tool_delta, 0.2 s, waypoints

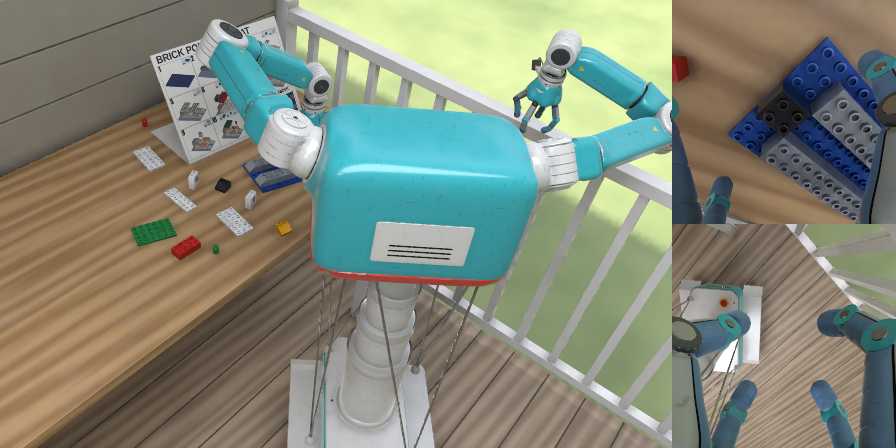R 578 861 1344, -1 99 12, 77 9 -63, 62, tips 0 -38 123, 38 0 123, 0 37 123, -38 0 123. L 36 1073 1451, 0 100 1, 51 1 -86, 121, tips 0 67 124, 95 0 110, 0 -68 124, -96 0 109. Base. Camera 1134, 7 68 73, 99 -10 0

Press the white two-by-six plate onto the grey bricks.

R500500500500500500499t500500500i500500500m500500500r500500500 L482499475500500490483t500491499i501500499m500510499r500500500 B500500500
